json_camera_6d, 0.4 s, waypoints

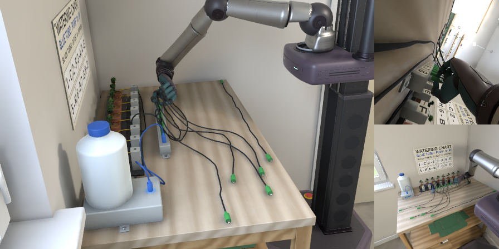R -113 -75 1465, -56 65 -51, 79 24 -56, 2, tips 18 34 106, 18 57 108, 7 45 63, -10 43 55, -22 42 51. Base. Camera 1493, -5 -90 -44
{"arm": {"position": [-0.113, -0.075, 1.465], "rotation": [0.241, 0.722, 0.649, 0.792, 0.240, -0.561], "gripper": 0.002, "thumb": [0.018, 0.034, 0.106], "index": [0.018, 0.057, 0.108], "middle": [0.007, 0.045, 0.063], "ring": [-0.010, 0.043, 0.055], "little": [-0.022, 0.042, 0.051]}, "base": [0.000, 0.000, 0.000]}

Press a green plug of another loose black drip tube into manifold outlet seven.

{"arm": {"position": [-0.113, -0.072, 1.468], "rotation": [0.244, 0.719, 0.650, 0.791, 0.240, -0.563], "gripper": 0.000, "thumb": [0.020, 0.050, 0.098], "index": [0.022, 0.041, 0.098], "middle": [0.007, 0.045, 0.063], "ring": [-0.010, 0.043, 0.055], "little": [-0.021, 0.042, 0.050]}, "base": [0.000, 0.000, 0.000]}
